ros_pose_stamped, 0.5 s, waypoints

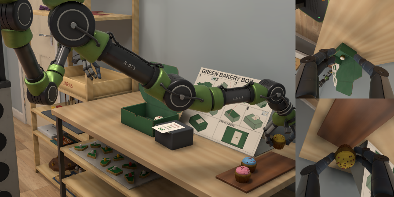R 788 -473 78, 24 24 -94, -71 71 0, 44, tips 0 -31 145, 12 30 146, -12 31 146. L 533 378 204, 12 -51 -85, 85 49 -18, 44, tips 0 31 146, 12 -30 146, -12 -30 147. Base. Camera -414 -1141 614, 62 73 -28, 77 -64 1
right_pose: {position: {x: 0.7884, y: -0.4729, z: 0.0785}, orientation: {x: -0.378, y: 0.910, z: 0.067, w: 0.159}}
right_gripper: {position: 0.0439}
right_thumb: {thumb_x: 0.0000, thumb_y: -0.0306, thumb_z: 0.1451}
right_index: {index_x: 0.0115, index_y: 0.0300, index_z: 0.1464}
right_middle: {middle_x: -0.0115, middle_y: 0.0310, middle_z: 0.1460}
left_pose: {position: {x: 0.5327, y: 0.3778, z: 0.2044}, orientation: {x: 0.461, y: 0.845, z: -0.202, w: 0.181}}
left_gripper: {position: 0.0440}
left_thumb: {thumb_x: 0.0000, thumb_y: 0.0310, thumb_z: 0.1456}
left_index: {index_x: 0.0115, index_y: -0.0301, index_z: 0.1462}
left_middle: {middle_x: -0.0115, middle_y: -0.0301, middle_z: 0.1465}
base: {forward: 0.0000, left: 0.0000, turn_left: 0.000}

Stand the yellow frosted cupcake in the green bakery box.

right_pose: {position: {x: 0.7883, y: -0.4725, z: 0.0788}, orientation: {x: -0.378, y: 0.910, z: 0.067, w: 0.159}}
right_gripper: {position: 0.0267}
right_thumb: {thumb_x: 0.0000, thumb_y: -0.0273, thumb_z: 0.1454}
right_index: {index_x: 0.0115, index_y: 0.0271, index_z: 0.1467}
right_middle: {middle_x: -0.0115, middle_y: 0.0270, middle_z: 0.1461}
left_pose: {position: {x: 0.5322, y: 0.3777, z: 0.2044}, orientation: {x: 0.460, y: 0.845, z: -0.204, w: 0.181}}
left_thumb: {thumb_x: 0.0000, thumb_y: 0.0307, thumb_z: 0.1459}
left_index: {index_x: 0.0115, index_y: -0.0302, index_z: 0.1462}
left_middle: {middle_x: -0.0115, middle_y: -0.0303, middle_z: 0.1464}
base: {forward: 0.0000, left: 0.0001, turn_left: 0.000}
